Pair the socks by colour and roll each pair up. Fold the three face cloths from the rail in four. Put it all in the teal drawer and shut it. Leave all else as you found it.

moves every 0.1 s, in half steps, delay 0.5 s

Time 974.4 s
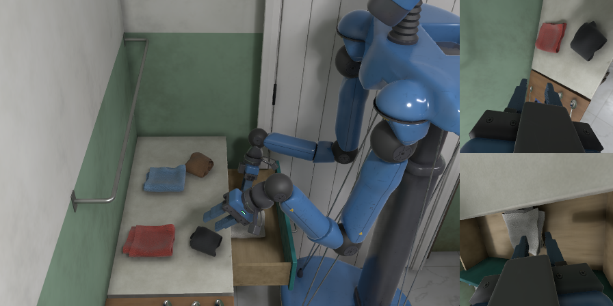C538 R524824600480592466495534594037e614772603 L493751492424564507564577502039e593771495

R489550485503518501500
R489554483503518501504
R491552484502516499500
R493544488500512500500
R497534493
R500526494
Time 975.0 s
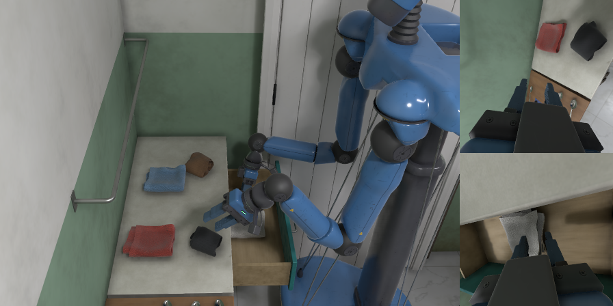C538 R522830598478592467501534594037e614772603 L493751492424564507564577502039e593771495

R500522496
R501520497
R501516497
R499510498500500500496
R500510496
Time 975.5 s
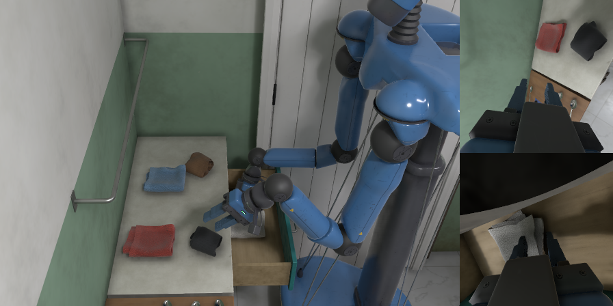C538 R520842595474592471511533594041e614772604 L493751492424564507564577502039e593771495

R500508494500500500500
R499506492500500500496
R498506490
R498504490498500501496
R497502488
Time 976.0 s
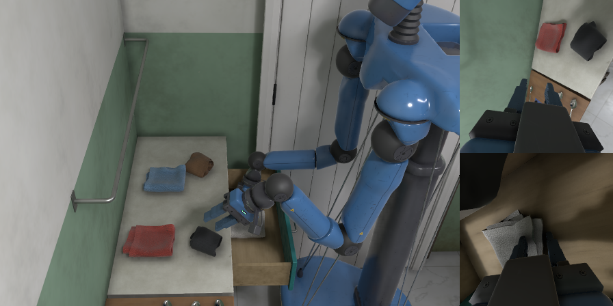C538 R521845594474592471511532594040e613772604 L493750492423564507564577502039e593771495

R499500492498500501496
R499500492
R500500494500500500496
R498498494
R499498498500500500496
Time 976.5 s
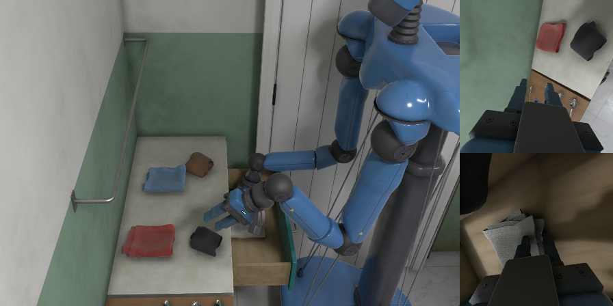C538 R520846592474592472511532594029e613772604 L493751492424564507564577502039e593771495

hold
R500502500500500500496
hold
R500500500500500500496
hold
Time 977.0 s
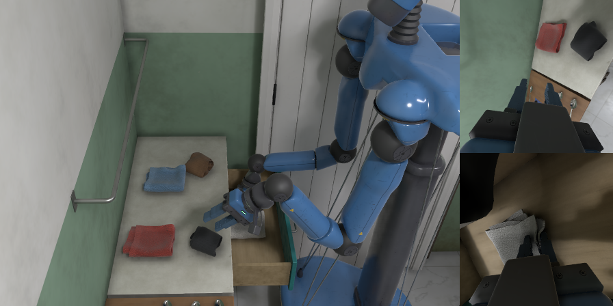C538 R520845590474592471511533594018e613772604 L493750491424564507564577502039e593771495

R501502502500500500497
hold
R500502500502500499497
hold
hold
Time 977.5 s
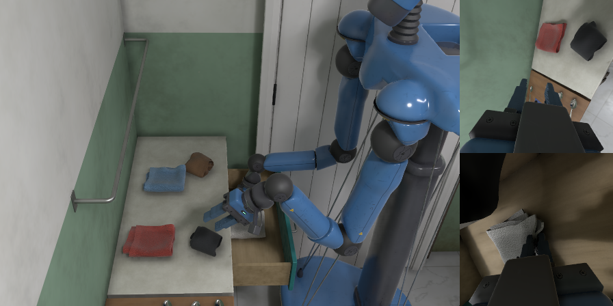C538 R520845590474592471512533594011e613772604 L493750492424564507564577502039e593771495

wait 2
R501492493504498500500
R503478486509496501500
R504468479511494500500
R505464474512492502500
R503468475509490501500
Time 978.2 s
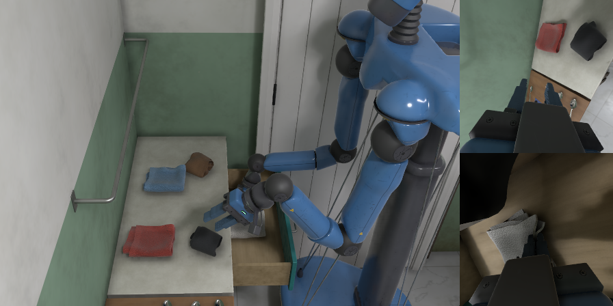C538 R520845590474592471512533594007e613772604 L493751491424564507564577502039e593771495

R502474480507490501500
R499484483503488501500
R500492485498486501500
R498496486498482501500
R499498487499482503500
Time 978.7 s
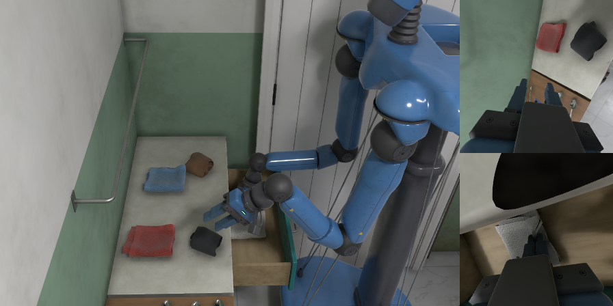C538 R521839586475594477507525596006e615772605 L493751492424564507564577502039e593771495

R498498490498484501500
R498500494496488502500
R498502501496494502500
R500508504494498500500
R499514509491498499500
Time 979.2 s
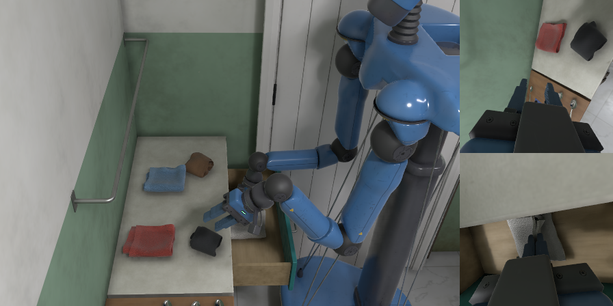C538 R521835581477594476495523597006e614772605 L493751492424564507564577502039e593771495

R498518512489498500500
R497520514489498500500
R498522516489500500500
R499520513491500499500
R499516509493500499500
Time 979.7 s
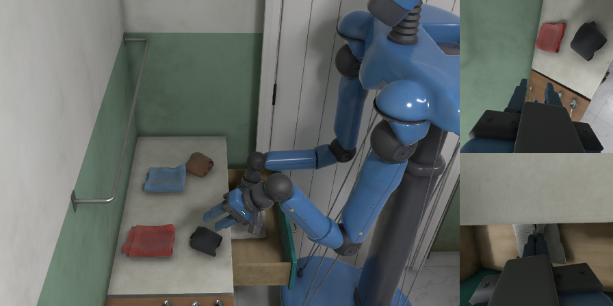C538 R520836580478593471486526595006e613772605 L493751492424564507564577502039e593771495

R500508504496500500500
hold
hold
hold
R503488492504500500500
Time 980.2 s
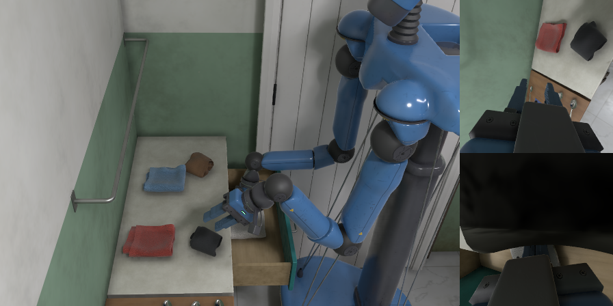C538 R520841584479590462485536592006e611772604 L493751492424564507564577502039e593771495

R506474482509498501500
R509464475513498501500
R509458470513498501500
R509458468513498499500
R507460469513498499500
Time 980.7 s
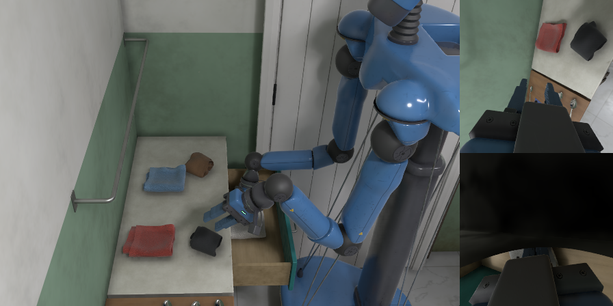C538 R520842584479589460485537592006e610772604 L493751491424564507564577502039e593771495

R506466467512498502500
R507472465512496502500
R509476464511496500500
R507476465511498500500
R505482470508498499500
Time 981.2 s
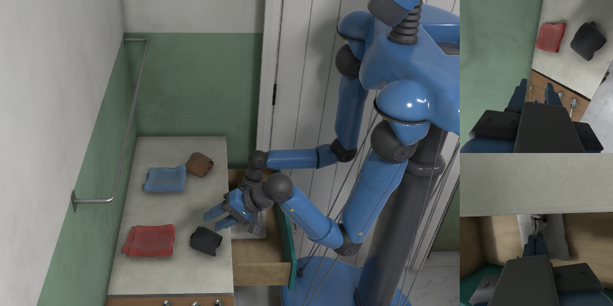C538 R522832577479593471484526595006e613772605 L493751491424564507564577502039e593771495

R502490480
R501500497496500500500
R499508513488500498500
R496518528479500496500
R493524535472502496500
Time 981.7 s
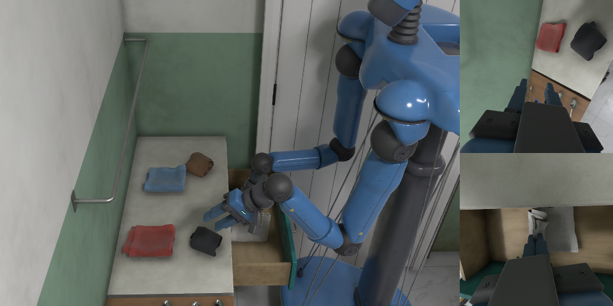C538 R524824568479596481481515597006e612772607 L493751492424564507564577502039e593771495

R492526538471504497500
R493526535473504498500
R493526529478502500500
R493528525485502500500
R495528524487502499500
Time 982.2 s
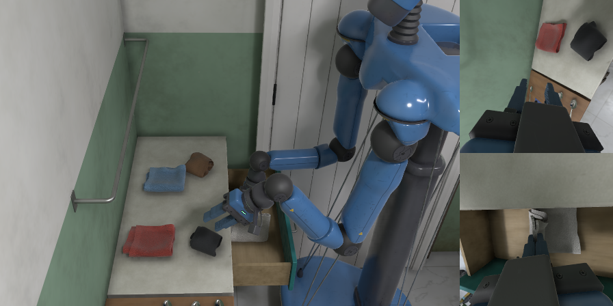C538 R524826570481594470482527595006e612772606 L493751492424564507564577502039e593771495

R497530523486502497500
R496530521488502498500
R494526518489502500500
R495522515491502499500
R496518512493502499500
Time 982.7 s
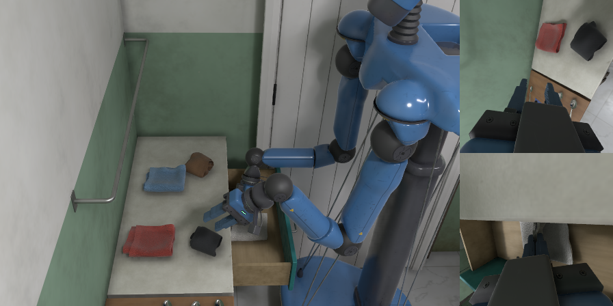C538 R521834578481586452485546587006e612772604 L493751491424564507564577502039e593771495

R499510507
hold
hold
hold
R500498500500500500510
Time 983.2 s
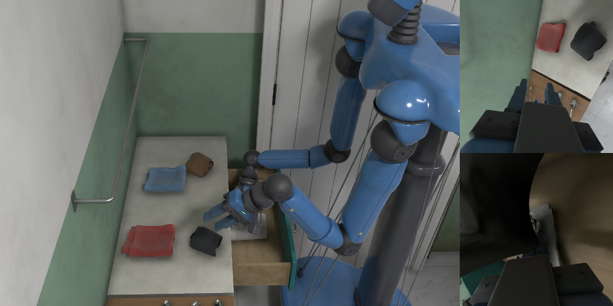C538 R520841584481580443487555582006e607772604 L493751492424564507564577502039e593771495

R500496500500500500512
hold
R501498497500500500518
R501496497
hold
R500496506
R500496515502500499500
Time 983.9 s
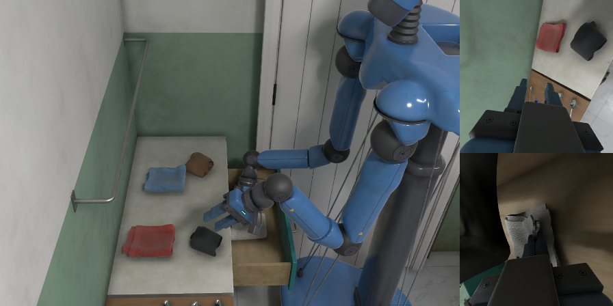C538 R520842584481580443487556582006e607772604 L493751492424564507564577502039e593771495

R500496522504502500500
R501496523506502500503
R501494523508502499500
R501490523508504499504
R507484521511504500500
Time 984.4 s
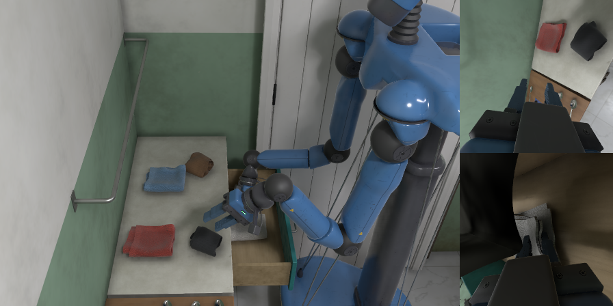C538 R520841584481580443487556582024e607772604 L493751491424564507564577502039e593771495

R509474518515506500500
R514458514520510501500
R516446513522512502505
R516440513522512502500
R514436512520512501503
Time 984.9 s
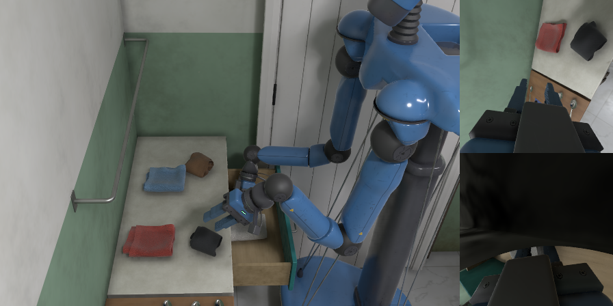C538 R520839591481583448489551585028e608772604 L493751492424564507564577502039e593771495

R508436508516514502500
R500436506512516504503
R496436506509518505500
R490434506507520506500
R485434506504522505500
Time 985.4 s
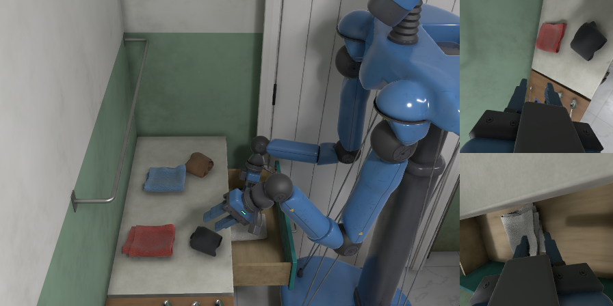C538 R524827595476591466497534594033e617771603 L493751491424564507564577502039e593771495

R483436505502524506504
R482446503500524506500
R480456504500526504500
R474466504497528503500
R468474502494528502503
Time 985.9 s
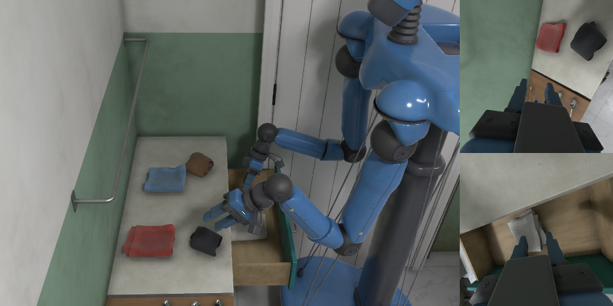C538 R524809597468593481512524596039e621771604 L493751492424564507564577502039e593771495

R461484501492530501500
R455488501489532500500
R449490502489534500500
R446492501488534498500
R444492500487534499500
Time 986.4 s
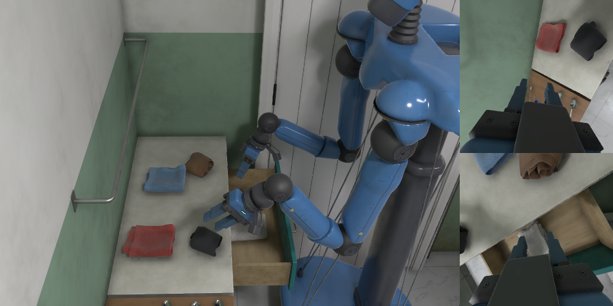C538 R518796598460591490534525591043e616772605 L493751492424564507564577502039e593771495

R442492500487534499503
R440494501488534496500
R440494501488534496500
R439494499488534496500
R437494500488534496500
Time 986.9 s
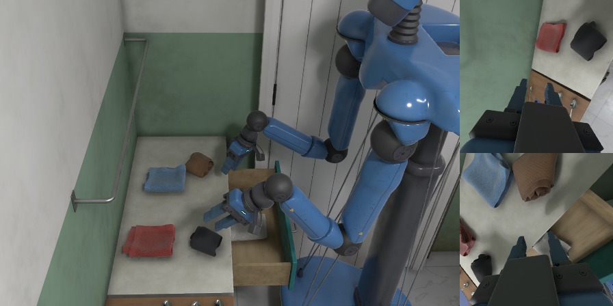C538 R506792598458591494559532574046e603772604 L493751492424564507564577502039e593771495

R437494500488534496500
R437494500488534498500
R437496500488532498500
R439496499488532496500
R448494500488530498500
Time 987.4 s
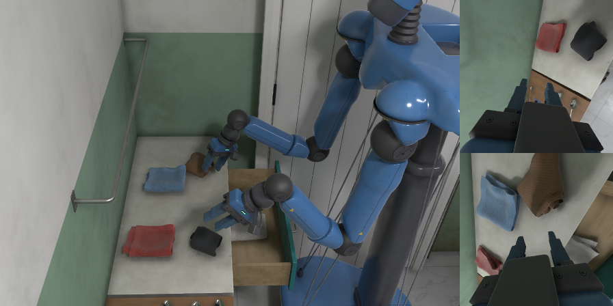C538 R489791598460591497580537546049e586770604 L493751492424564507564577502039e593771495

R459494500491524499500
R476496499496514500500
hold
hold
hold
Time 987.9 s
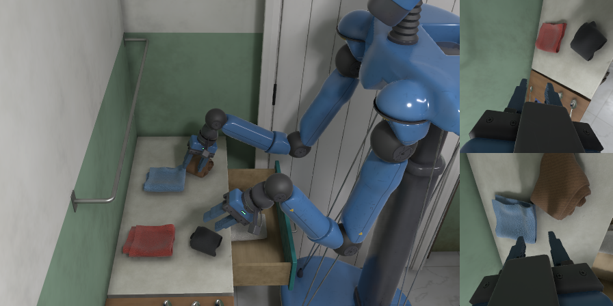C538 R472790598462593499592538514049e569764603 L493751492424564507564577502039e593771495

hold
R498512501501500497500
R496522502500500496500
R494530500500500494500
R494534500499500492500
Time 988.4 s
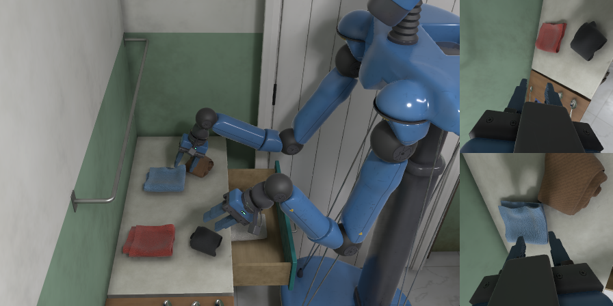C538 R466789598462593499593538501049e563761602 L493751492424564507564577502039e593771495

R494538500501500491500
R494538500501500491500
R494536500501498491500
R494534500500500494500
R494530500500500496500
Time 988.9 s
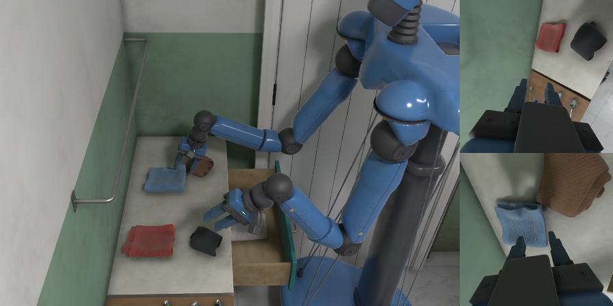C538 R465793598465594499594535501049e562761602 L493751491424564507564577502039e593771495

R496522500500500496495
R496510500500500500500
R496502500500500504500
R496504500500500506500
R494504500500500506500
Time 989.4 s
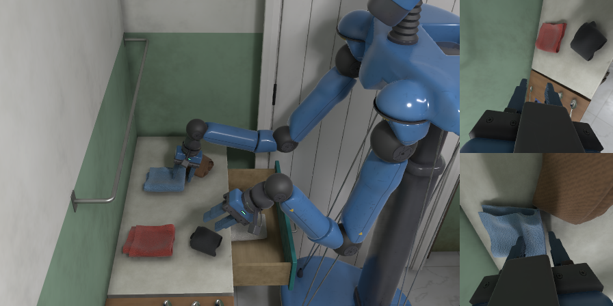C538 R463804599473596499596527502049e558758602 L493751491424564507564577502039e593771495

R494504500499500507496
R492504501499500509500
R494504500499500509496
R491504499500500511500
R492504501500500511496
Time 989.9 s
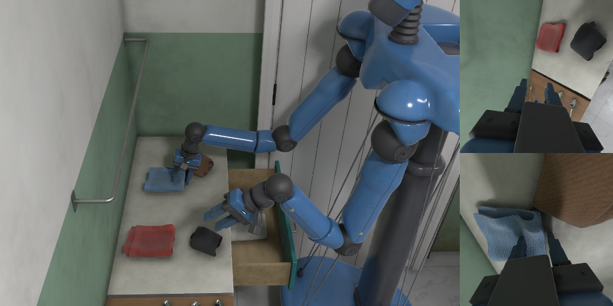C538 R462806599472596500596528502044e558758602 L493750491423564507564577502039e593771495

R491504499499500513500
R492504501499500513496
R492504501500500511500
R494504500501500508496
hold
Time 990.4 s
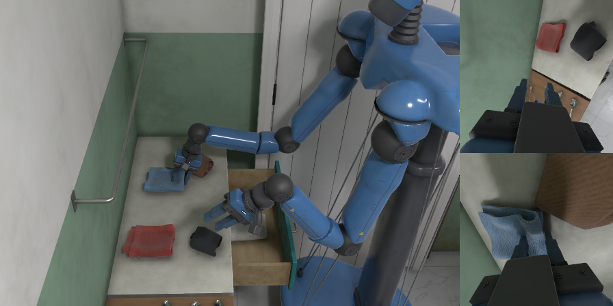C538 R461806599465594499594535502037e560760602 L493750491423564507564577502039e593771495

R497504499498500501496
hold
R500502500500500500496
hold
R500502500500500500496
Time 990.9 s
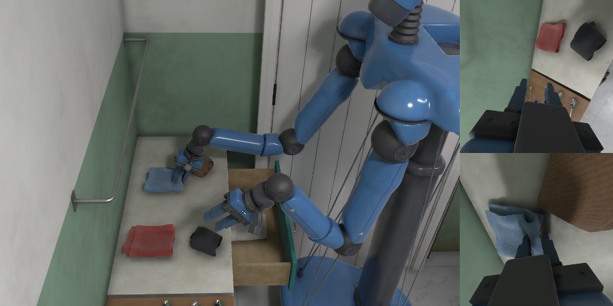C538 R460806599457590499590543502026e564762603 L493750491423564507564577502039e593771495

hold
R503502501501500497496
hold
R503504501500500500496
hold
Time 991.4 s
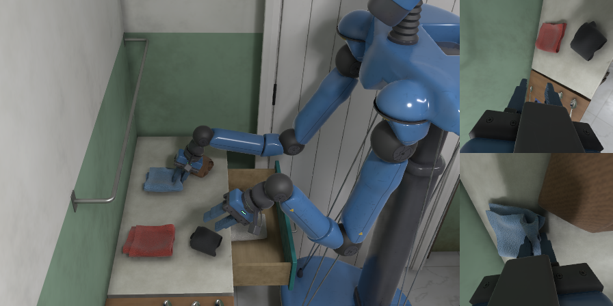C538 R459806598456590499590544502020e564762603 L493751491424564507564577502039e593771495

R503502501499500498496
hold
R503504501501500497505
hold
hold
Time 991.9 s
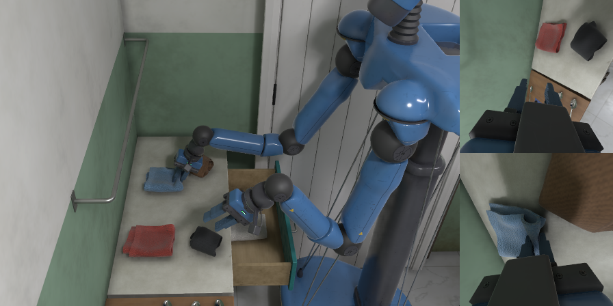C538 R459806598456590499590544502015e564762603 L493751491424564507564577502039e593771495

R496488500500500496500
R490470498500500494500
R484454498500500494500
R481446497501500493500
R485442495501500493500
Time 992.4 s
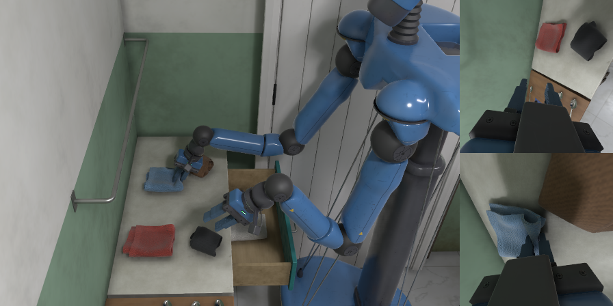C538 R459806598456590499590544502014e564762603 L493751491424564507564577502039e593771495

R488444492500500496500
R492442490
R496440484
R498440479
R497442473
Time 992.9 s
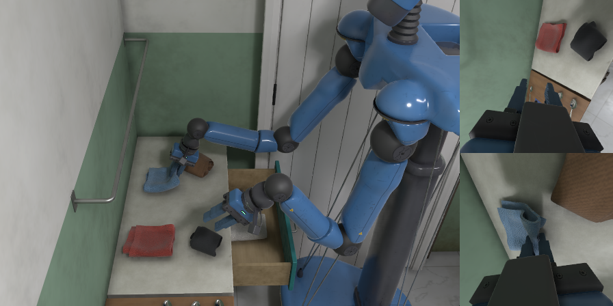C538 R456797598460592499592540502014e558758602 L493751492424564507564577502039e593771495

R500450468
R501462467499500503500
R512480467500498504500
R527490465502496504500
R550496464504494505500
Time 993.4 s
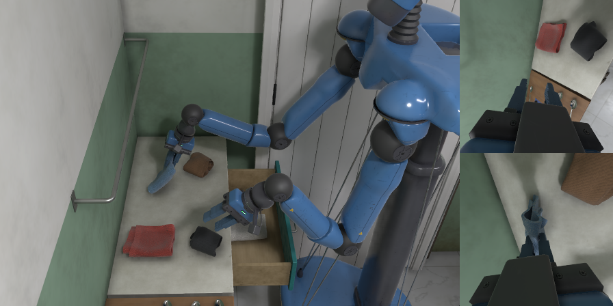C538 R454781594462593500592538502014e551754600 L493751492424564507564577502039e593771495

R569496463505490507500
R584498461506488508500
R592498462507486506500
R594498461506484504500
R591500463508482503500
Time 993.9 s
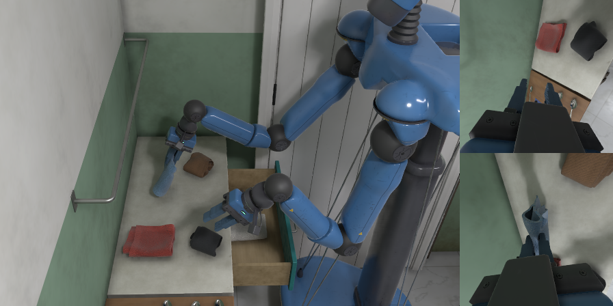C538 R457773585460592499592540503014e552753596 L493751491424564507564577502039e593771495

R589502465510480502500
R588504466511480500500
R588506468510478498500
R588508468512474497500
R587510469512470497505
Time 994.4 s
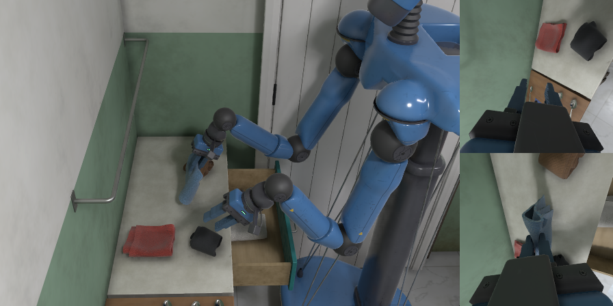C538 R479772575454589499588545516014e570764594 L493751491424564507564577502039e593771495

R583512470511468495500
R576516469513468495500
R566518466513466495500
R554520463512464493500
R543524463511464491500
